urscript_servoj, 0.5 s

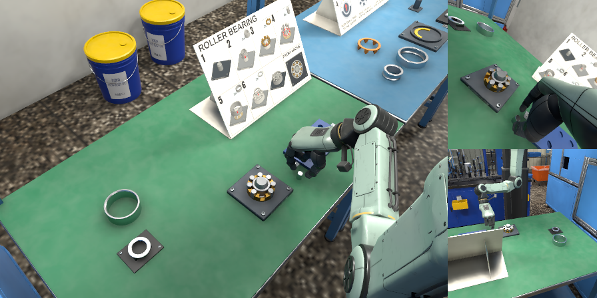R joints 53 1 97 34 -83 -66, 429 -265 42, 0 0 -100, 97 23 0, 13, tips 20 34 149, 20 79 150, 8 52 89, -13 48 80. Torso joints 750. Camera 108 288 818, 50 -43 -76, -64 -77 1
servoj([0.9281, 0.0252, 1.6946, 0.5897, -1.4564, -1.1510])
rq_move(226)
set_thumb([0.020, 0.034, 0.149])
set_index([0.020, 0.079, 0.150])
set_middle([0.008, 0.052, 0.089])
set_ring([-0.013, 0.048, 0.080])
set_torso([0.750])

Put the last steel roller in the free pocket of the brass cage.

servoj([0.9271, 0.0222, 1.6646, 0.5925, -1.4258, -1.1698])
rq_move(228)
set_thumb([0.020, 0.035, 0.149])
set_index([0.020, 0.078, 0.150])
set_middle([0.008, 0.053, 0.089])
set_ring([-0.013, 0.048, 0.079])
